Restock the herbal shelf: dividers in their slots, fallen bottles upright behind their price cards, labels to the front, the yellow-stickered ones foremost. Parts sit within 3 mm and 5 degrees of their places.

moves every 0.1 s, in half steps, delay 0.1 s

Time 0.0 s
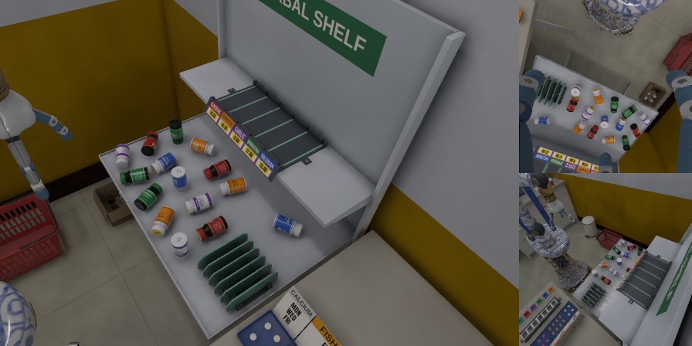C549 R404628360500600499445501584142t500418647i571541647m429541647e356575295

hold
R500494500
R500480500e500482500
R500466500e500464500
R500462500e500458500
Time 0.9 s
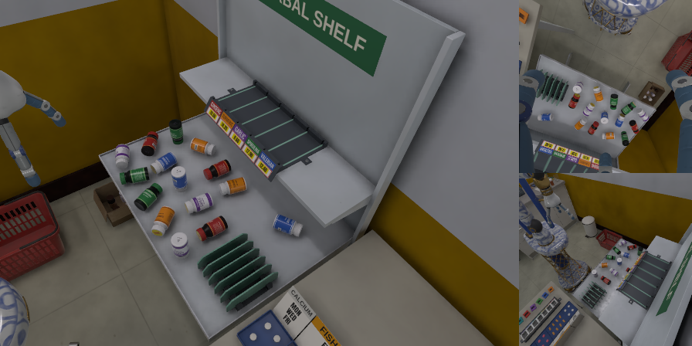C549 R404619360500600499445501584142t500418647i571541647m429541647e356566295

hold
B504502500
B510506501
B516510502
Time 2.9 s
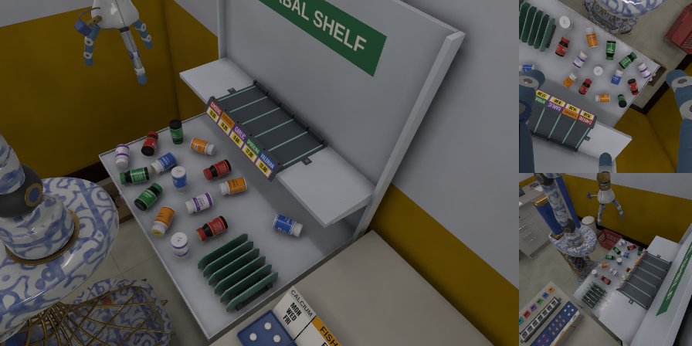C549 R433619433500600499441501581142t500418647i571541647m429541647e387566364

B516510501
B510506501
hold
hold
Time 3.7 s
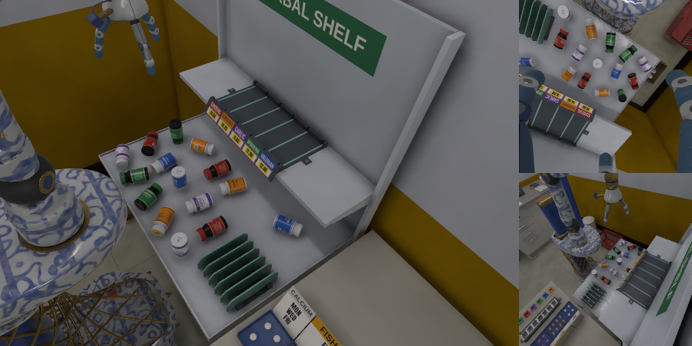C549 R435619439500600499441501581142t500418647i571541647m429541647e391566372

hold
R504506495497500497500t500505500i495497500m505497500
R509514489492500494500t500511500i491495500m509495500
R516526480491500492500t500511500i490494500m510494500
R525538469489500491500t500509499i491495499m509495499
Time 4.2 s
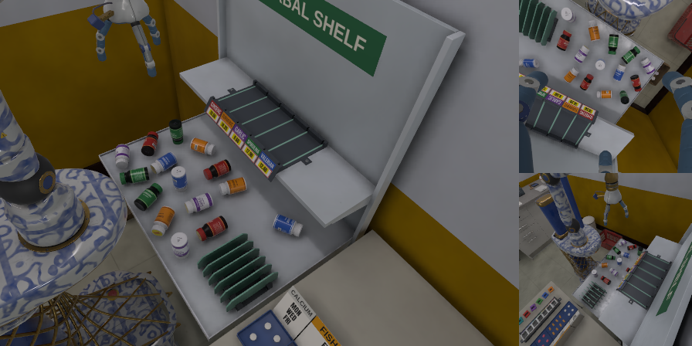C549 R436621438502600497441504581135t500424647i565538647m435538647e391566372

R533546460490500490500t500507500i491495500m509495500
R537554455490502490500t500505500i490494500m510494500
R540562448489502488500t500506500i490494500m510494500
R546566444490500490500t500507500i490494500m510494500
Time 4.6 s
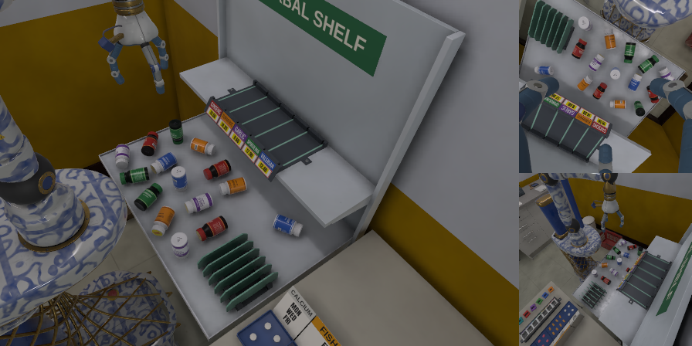C549 R443631429509599489442514580110t500435647i553531647m447531647e391566370

R547566443492500491500t500508500i490494500m510494500
R547566443494502492500t500508500i490494500m510494500
R546566444496500492500t500508500i490494500m510494500
R545566441496500492500t500508500i490494500m511494500
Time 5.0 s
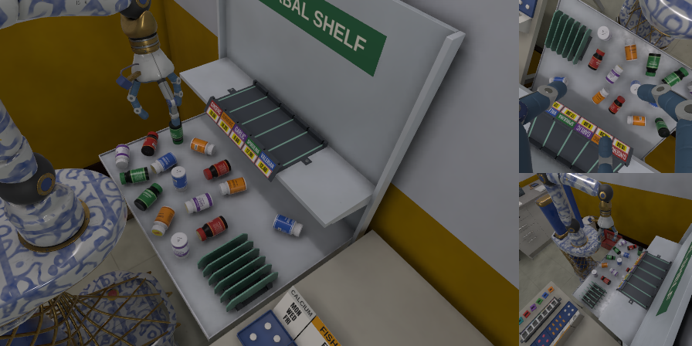C549 R453646416515597483444523579084t500444647i541524647m459524647e391566368

R545566441495500493500t500508500i489494500m511494500
R547566443497500495500t500511500i489494500m511494500
R550566442499500494500t500512500i489494500m511494500
R548566441t500512500i489494500m511494500
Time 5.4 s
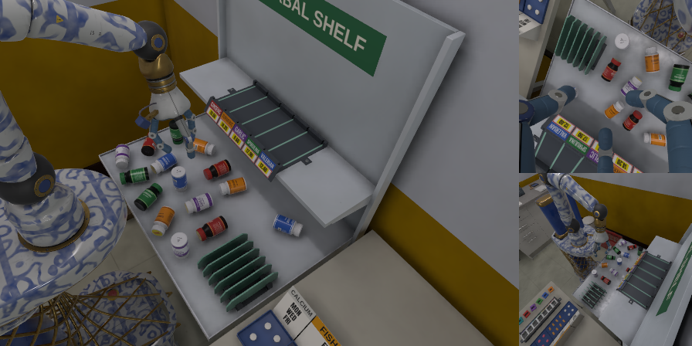C549 R463661403519596480444528578057t500455647i528516647m472516647e393566371

R547566443501500496500t500512500i493496500m505497500
R548568441t500513500i495497500m505497500
R548566441503500497500t500513500i496498500m504498500
R548566441504500498500t500502499i496498498m504498498
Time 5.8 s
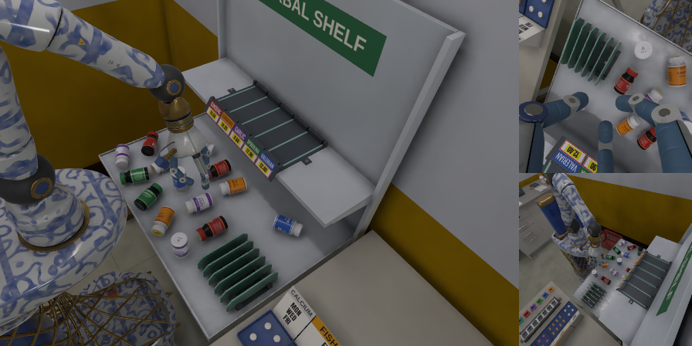C549 R473676390521596480445528579032t500472647i519511647m481511647e399567379

R549566440506498499500t500506497i490494495m511494495
R550566442506498499500t500502500i499499500m501499500
R548566441507500501500t500507499i494497498m506496498
R549566440509498502500t500511496i489494494m510494494
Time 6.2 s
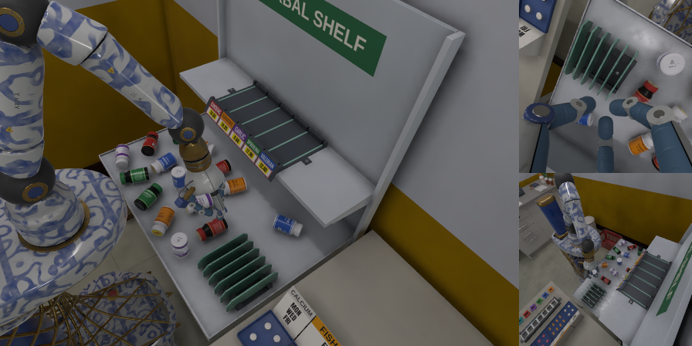C549 R483691377521597484444525579016t500479645i512507644m488507644e414572387

R549566440509498502500t500500501i504502502m496502502
R551566441510498503500t500497503
R550566442512498505500t500495503m492505504
R547566443515498504500i504502501
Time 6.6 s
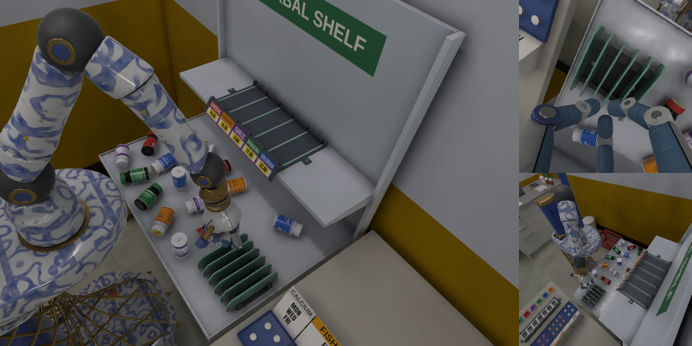C549 R494706364518598491442518580015t500483646i512507645m487507645e433581380

R542560449515500504500
R538556456515500507500e555554439
R531548466513498506500
R522538474512498505500
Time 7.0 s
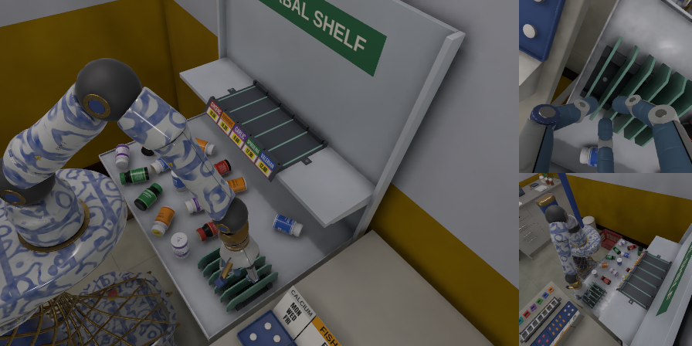C549 R502720352512599501441507581021t500481647i516509646m484509647e448592365

R511528486507500504500
R507522495
hold
R500502500
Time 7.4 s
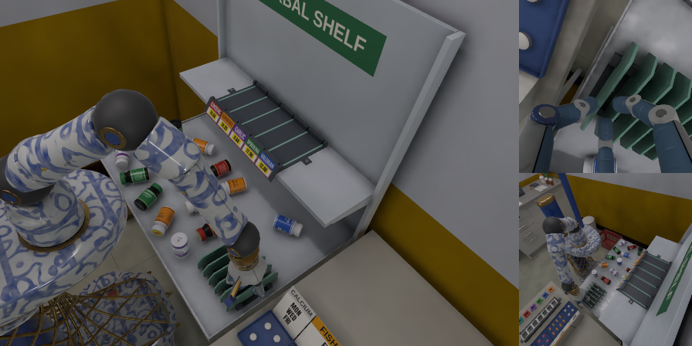C549 R505727349509599507441500580021t500481647i516509647m484509647e453599358

hold
R500500500502500501500
hold
hold
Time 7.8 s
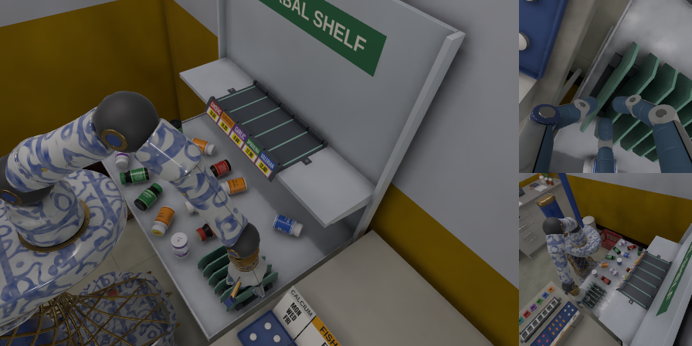C549 R505728349509599507441500580021t500481647i516509647m484509647e453600358

R496498499
R493498499500500497500
R494514498e501506483
R497534497e512520482
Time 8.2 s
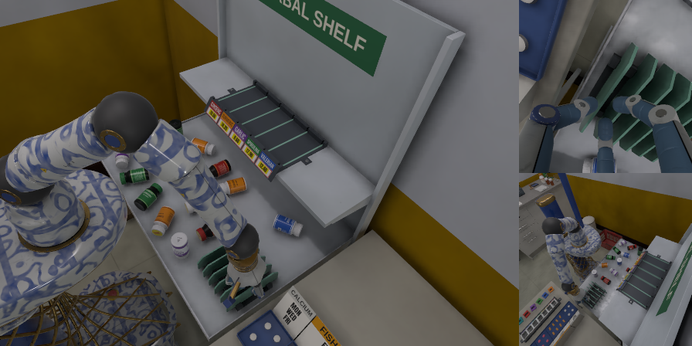C549 R505728349510599507441500580021t500481647i516509647m484509647e453599357

R500536500e514522489
R499526502
R500512500
hold
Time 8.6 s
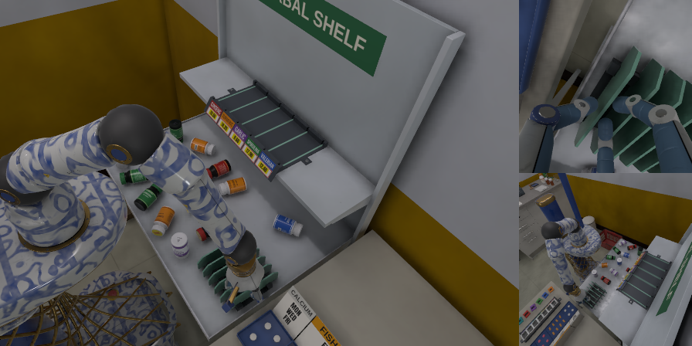C549 R504734349510599507441500580021t500481647i516509647m484509647e455603354

R500500500
hold
Rt500503500i498499500m503499500
Rt500505500i496498500m505497500
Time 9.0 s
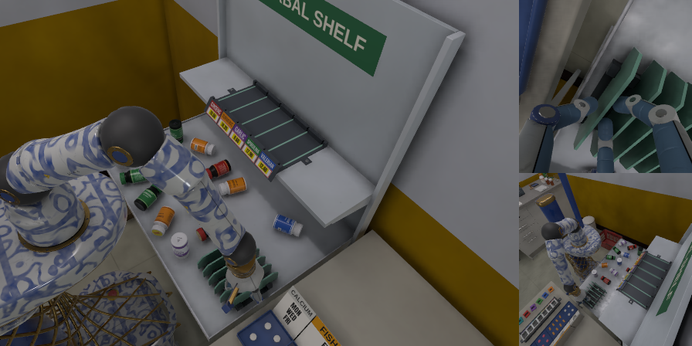C549 R504735349510599507441500580021t500481647i516509646m484509647e456604354

Rt500505500i496498500
Rt500505500i496498500m505497500
Rt500505500i496498500m505497500
Rt500505500i496498500m505497500
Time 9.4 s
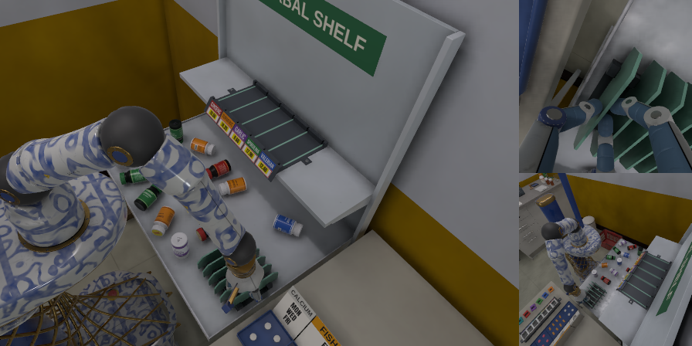C549 R504735349510599507441500580009t500488647i512507647m490506647e456604354

Rt500500499i495497500m501499500
Ri495497500m500500499
Rt500500499i494496499
Rt500505498i496497497m506496497
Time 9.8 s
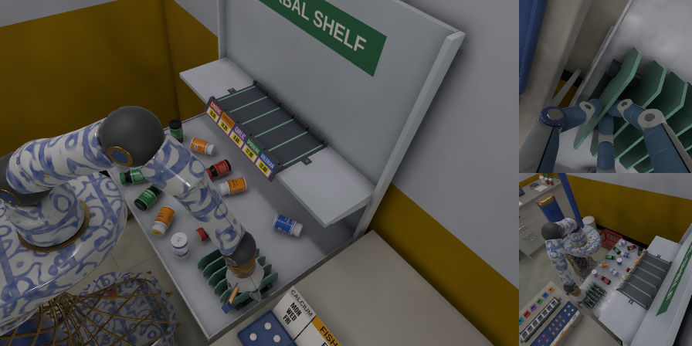C549 R504735349510599507441500580006t500487647i508505648m491506647e456603354

Rt500511495i489493492m514492492
Rt500517491i483489486m520488487
R500496500t500517491i481488485m520488486
R500486500
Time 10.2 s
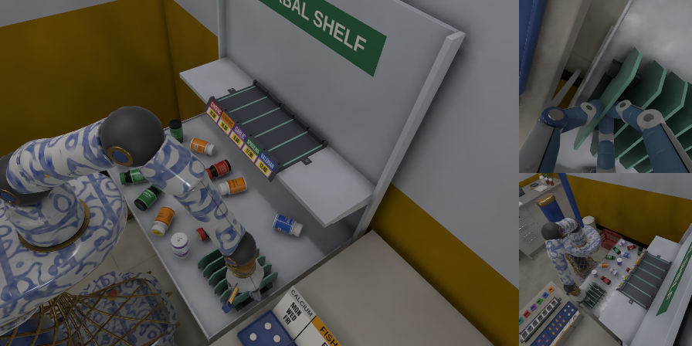C549 R504735349510599507441500580000t500489646i506504646m495504646e456604354

R500470500i482489486
R500440503
R501412506
R502394517
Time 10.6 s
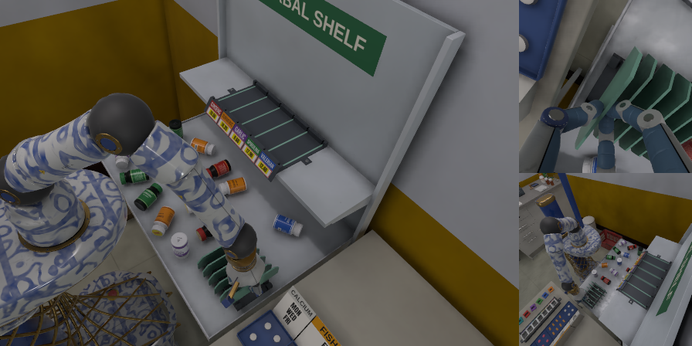C549 R505725349510599507441501580000t500490646i506504646m495504646e452598355

R503384531503500500500
R505384551506500499500
R508388563507498498500
R512394574505498497500
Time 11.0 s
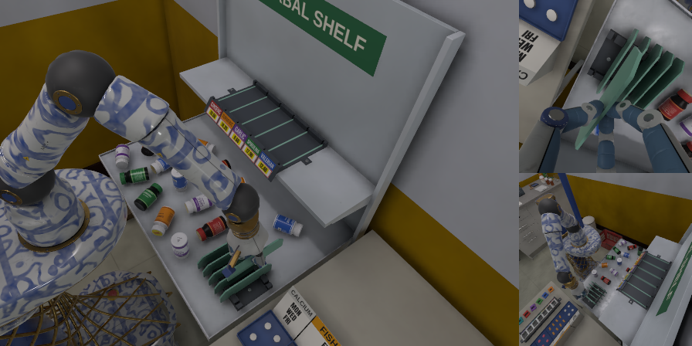C549 R506700357512599509441500581000t500490646i506504646m495504646e440585361

R515400582504500498500
R522410587506500499500
R528420595
R537438603e506504543
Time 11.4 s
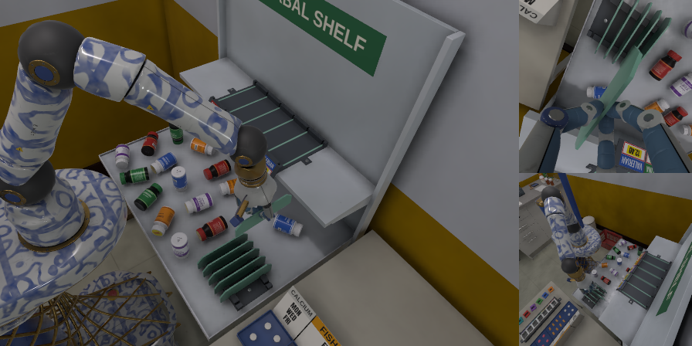C549 R510678376514598512441498580000t500490646i506504646m495504646e430578369

R545452612499500502500
R550470613497500503500
R554480614497500503500
R558488615496500502500
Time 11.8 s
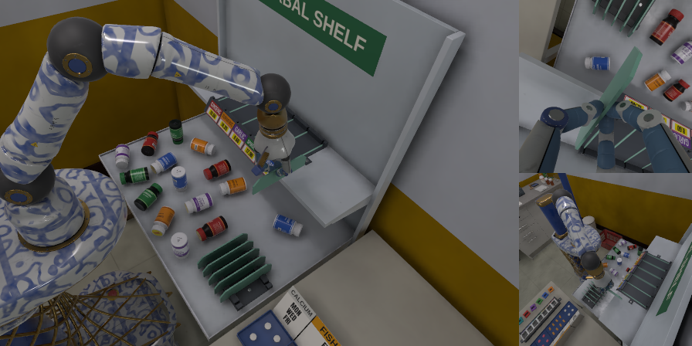C549 R521669400512599511441498581000t500490646i506504646m495504646e435581379

R558494609496502502500
R552502594496502502500
R544508572499500502500
R531514544
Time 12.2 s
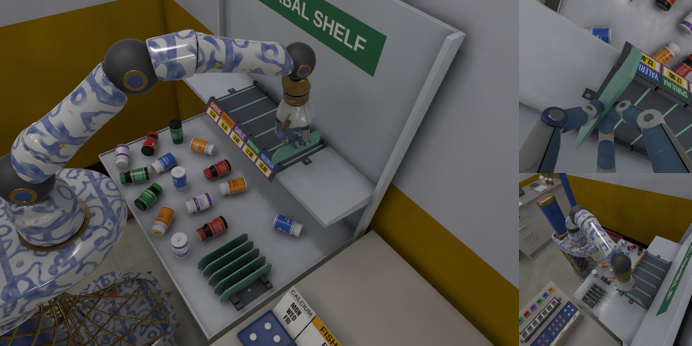C549 R533668422509599506441500581000t500490646i506504646m495504646e449597391

R522518521501500498500
R509510508
hold
hold
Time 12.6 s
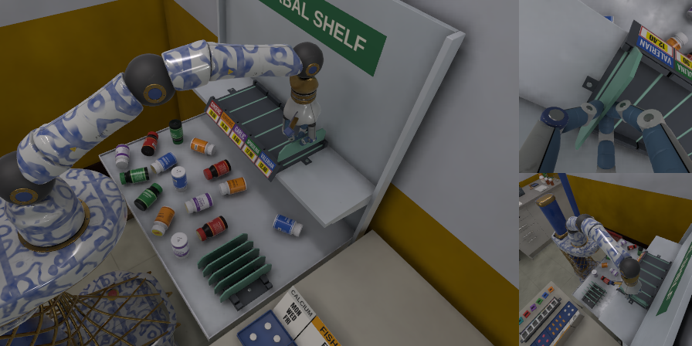C549 R537671427509599507441500581000t500490646i506504646m495504646e454606395

hold
R501500498
hold
R502502501500500497500
R502504504500502490500
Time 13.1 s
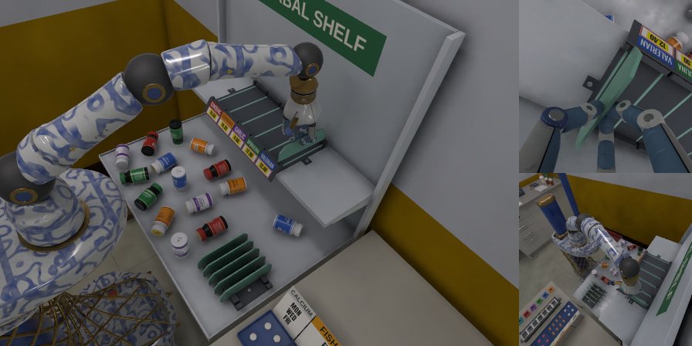C549 R537671427510599507441500581000t500490646i506504646m495504646e454606395

R502506504502502488500
R500506503502500491500
R500510500
R498508499501500498500
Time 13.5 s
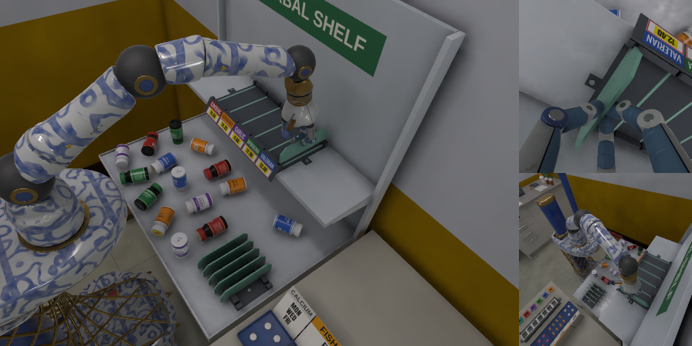C549 R537673427516598508442503581000t500490646i506504646m495504646e451602395

R498506499
R497506497501500498500
R497506497
R498504499499500502500
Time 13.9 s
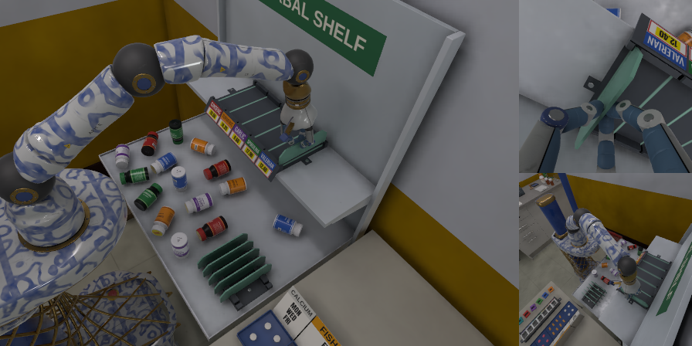C549 R537675427517598508442503581000t500490646i506504646m495504646e450600395

R500506500
R502510501497500503500
R502510501497500503500
R503510503497500503500
